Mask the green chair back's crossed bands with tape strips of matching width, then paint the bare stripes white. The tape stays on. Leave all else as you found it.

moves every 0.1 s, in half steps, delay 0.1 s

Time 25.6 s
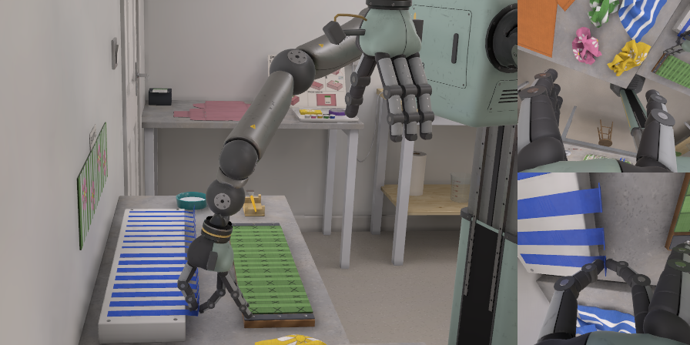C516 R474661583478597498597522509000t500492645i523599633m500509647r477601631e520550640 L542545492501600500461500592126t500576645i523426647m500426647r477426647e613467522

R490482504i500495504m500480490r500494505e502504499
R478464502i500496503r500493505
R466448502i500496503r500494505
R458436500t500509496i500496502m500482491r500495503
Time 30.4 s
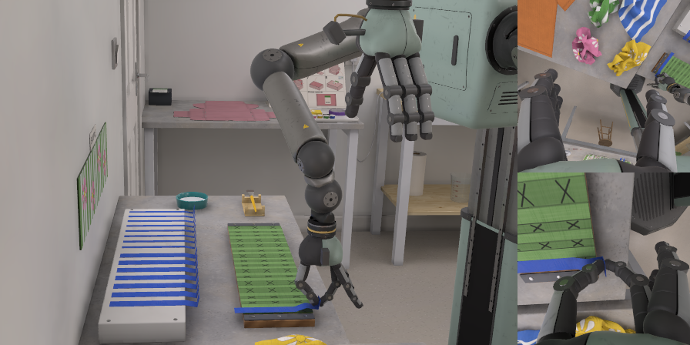C516 R536666602500600500600500510000t500493643i523580644m500506646r477584643e509552658 L542545492501600500460500592126t500576645i523426647m500426647r477426647e612468522

R498500501t500499500
Rt500499500m500500499
R501502502t500497501i500501499m500500499
R499504503t500492501i500505497m500504499r500504497
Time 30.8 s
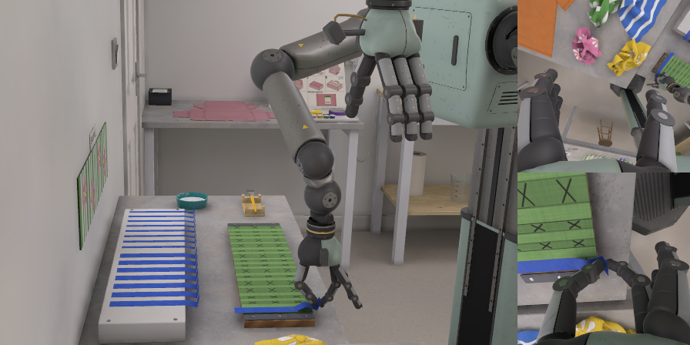C516 R536666602500600500600500510000t500493643i523580644m500510647r477584643e509552658 L542545492501600500461500592126t500576645i523426647m500426647r477426647e612468522

R498504501t500486502i500514492m500508499r500511493
R498502501t500485502i500516490m500509499r500511493
R500498500t500484502i500513491m500506499r500511492
R498480501500500496500t500484503i500509493m500501500r500507494
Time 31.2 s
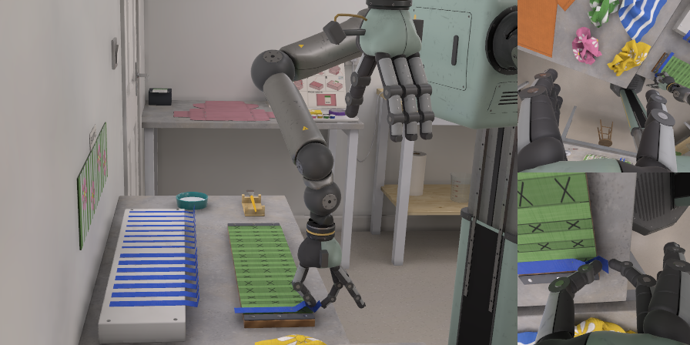C516 R536667602500600500600500510011t500488642i523592638m500516646r477593637e510553658 L543545492501600500461500592126t500576645i523426647m500426647r477426647e612468522

R492464502500500488500t500484503i500506495r500504497
R480460503502500480500i500504496r500504497
R471466499504500472500t500496501
R463486497504500472500t500506500r500504496
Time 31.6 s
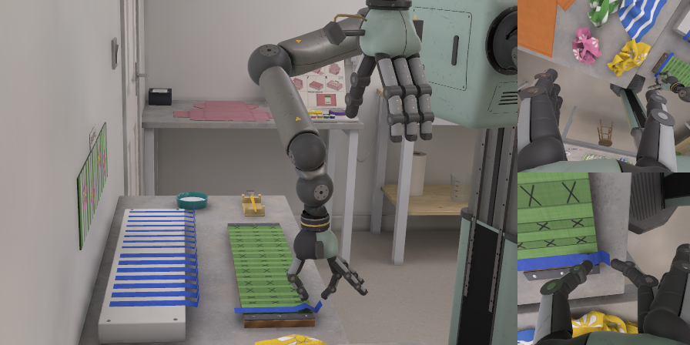C516 R534661602509600500599491510027t500473645i523601631m500518646r477597634e507549661 L542545492501600500460500592126t500576645i523426647m500426647r477426647e612468522

R463510497501500476500t500509500r500504497
R466530498501500486500
R463538497i500501500
R446524496
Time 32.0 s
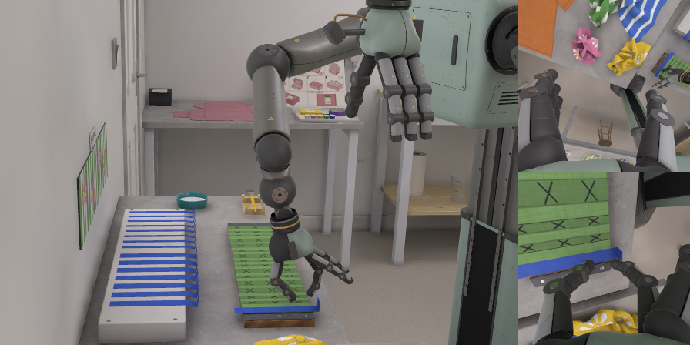C516 R526663601526597502596474509021t500478645i523602629m500517646r477602630e507550661 L542545492501600500460500592126t500576645i523426647m500426647r477426647e612468522

R424506495
R414500494
R412496495
R419480494498500508500t500499500
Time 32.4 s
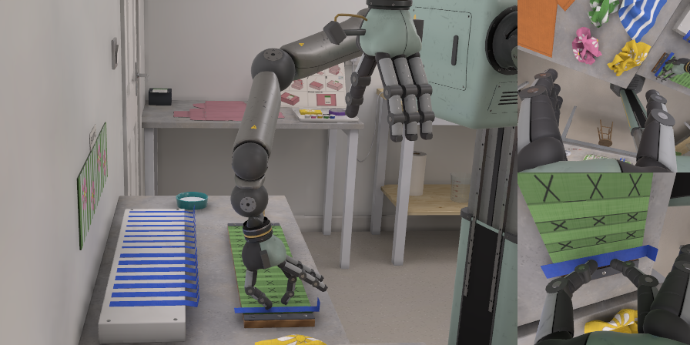C516 R511666599526596502596474509018t500482645i523603629m500517646r477602629e510552656 L543545492501600500460500592126t500576645i523426647m500426647r477426647e612468522

R423464501498500515500
R436458530498500520500
R448462565499500522500e461454566
R458474589498500520500e460456588
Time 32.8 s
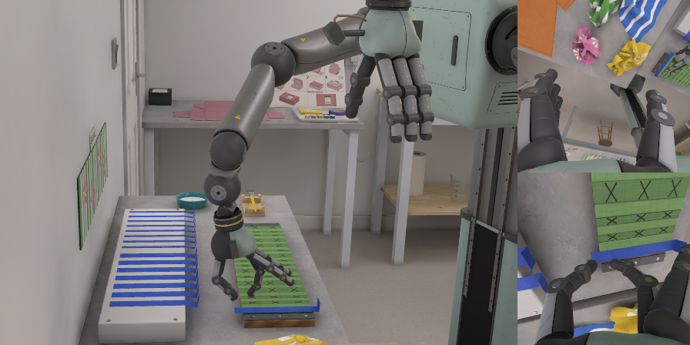C516 R494660600517598502598483510019t500481645i523603629m500517646r477602629e508546656 L542545492501600500461500592126t500576645i523426647m500426647r477426647e613468522

R466486598496500517500
R469492606498500515500
R468492604499500514500
R468492604499500514500
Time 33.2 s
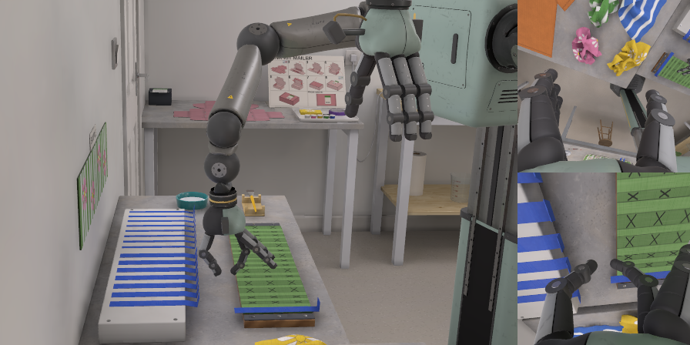C516 R485656621504600500599496510019t500481645i523603629m500517646r477602629e500538678 L542545492501600500461500592126t500576645i523426647m500426647r477426647e613468522

R470490603498500515500
R469492606498500515500e503494599
R469492602499502514500e510498597
R469492602499502514500e514496588
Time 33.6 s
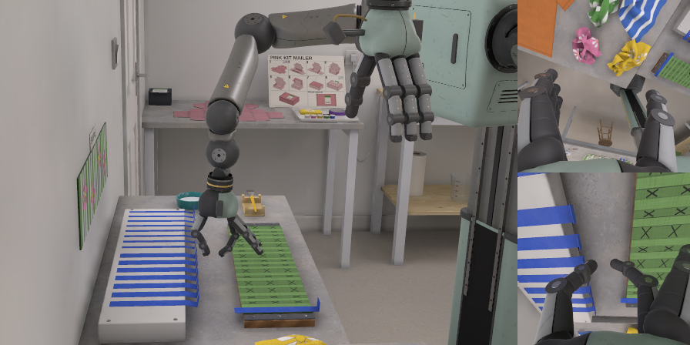C516 R477655643492600499599508510019t500481645i523603629m500517646r477602629e499535700 L542545492501600500460500592126t500576645i523426647m500426647r477426647e613468522

R468492600498500515500e517486581
R468500593498500515500e523500580
R469508583498500513500e526520569
R473520552500500507500
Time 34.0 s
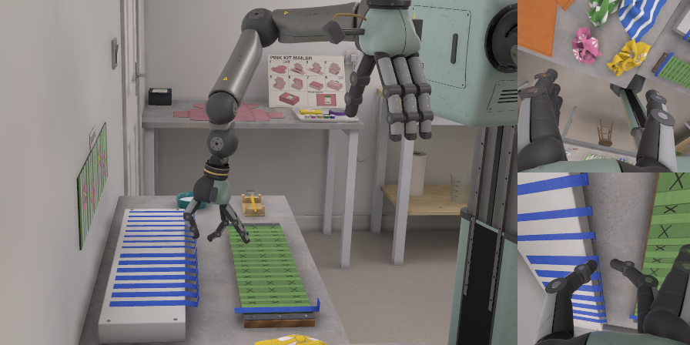C516 R470654664481598498598519509019t500481645i523603629m500517646r477602629e503534719 L542545492501600500461500592126t500576645i523426647m500426647r477426647e613468522

R478526521
R489520505
hold
hold
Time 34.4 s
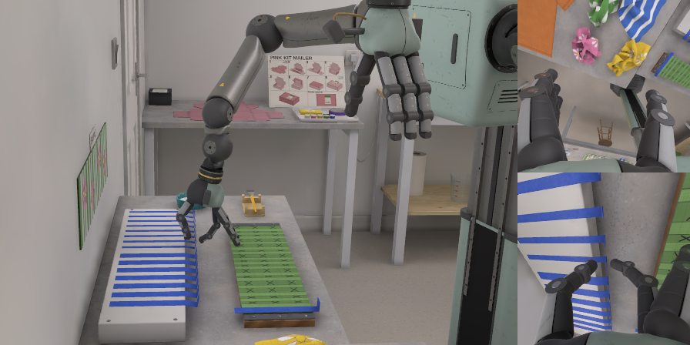C516 R465659672478598498597522509019t500481645i523603629m500517646r477602629e505537724 L542545492501600500460500592126t500576645i523426647m500426647r477426647e612468522

hold
hold
hold
hold
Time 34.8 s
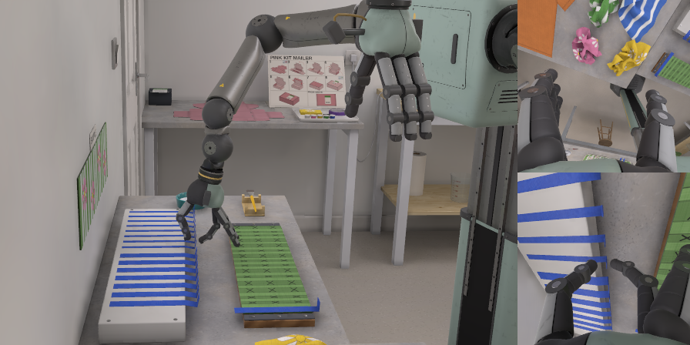C516 R465659671478598498597522509019t500481645i523603629m500517646r477602629e505537724 L542545492501600500461500592126t500576645i523426647m500426647r477426647e613468522

hold
hold
hold
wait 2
R502500499
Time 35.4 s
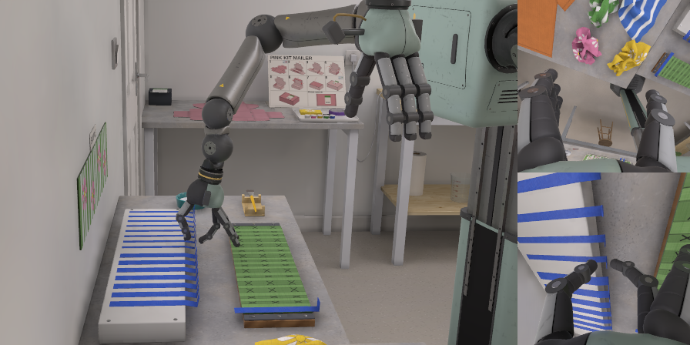C516 R465659671478598498597522509019t500481645i523603629m500517646r477602629e505537724 L542545492501600500461500592126t500576645i523426647m500426647r477426647e612468522

R501500497
hold
hold
hold
R502508499t500503500m500497500
